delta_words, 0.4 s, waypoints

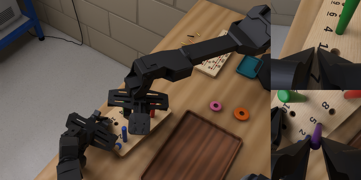R -8 670 386, -11 99 -4, 99 11 -2, 14. L -93 742 421, 35 64 68, 87 5 -50, 4. Camera 771, -1 81 59, 100 1 0

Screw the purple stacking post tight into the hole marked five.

R left 3 down 1 away 1 tipnear 5 cw 45 tipright 2 close 10 L right 0 open 1
